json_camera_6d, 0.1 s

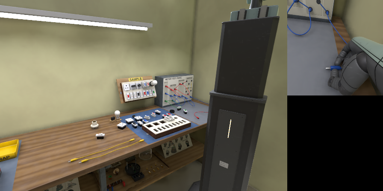R 712 136 1609, -39 90 18, -14 -26 96, 3, tips 23 40 128, 24 73 130, 8 52 88, -13 48 77. Base. Camera 551, 0 -96 -26
{"arm": {"position": [0.712, 0.136, 1.609], "rotation": [-0.909, -0.348, -0.230, -0.143, -0.258, 0.956], "gripper": 0.003, "thumb": [0.023, 0.040, 0.128], "index": [0.024, 0.073, 0.130], "middle": [0.008, 0.052, 0.088], "ring": [-0.013, 0.048, 0.077]}, "base": [0.000, 0.000, 0.000]}

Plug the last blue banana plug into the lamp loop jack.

{"arm": {"position": [0.712, 0.136, 1.609], "rotation": [-0.909, -0.348, -0.230, -0.143, -0.258, 0.955], "gripper": 0.005, "thumb": [0.022, 0.039, 0.129], "index": [0.024, 0.074, 0.131], "middle": [0.008, 0.053, 0.089], "ring": [-0.013, 0.048, 0.080]}, "base": [0.000, 0.000, 0.000]}
